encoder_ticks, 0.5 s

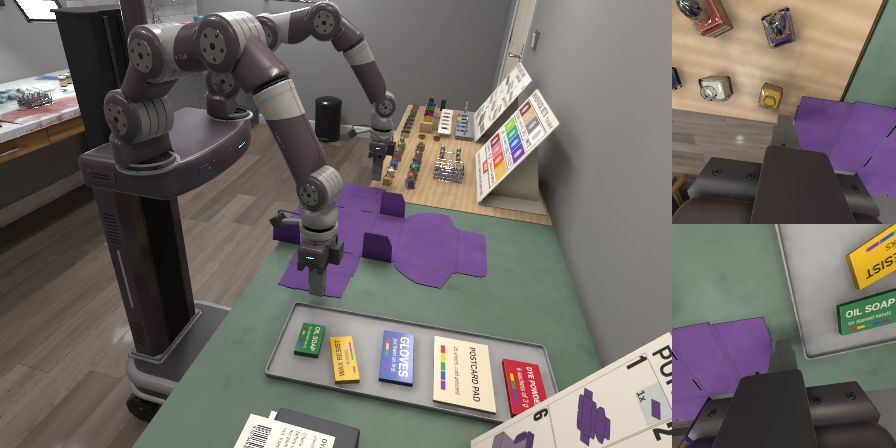R joints 13 37 30 82 1 31 -13, 478 -283 32, 0 1 -100, -2 -100 -1, 0. L joints 14 43 21 83 1 34 -16, 492 295 33, -1 -1 -100, -1 -100 1, 0. Torso joints 686. Base. Camera 662 -918 574, -20 84 -51, 96 26 5
2196,2465,2384,2983,2059,2405,1901,0,2208,2535,2285,2990,2058,2433,1870,0,686,0,0,2048

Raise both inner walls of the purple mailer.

2196,2497,2394,2966,2053,2375,1906,0,2208,2562,2297,2978,2053,2401,1874,0,686,0,0,2048
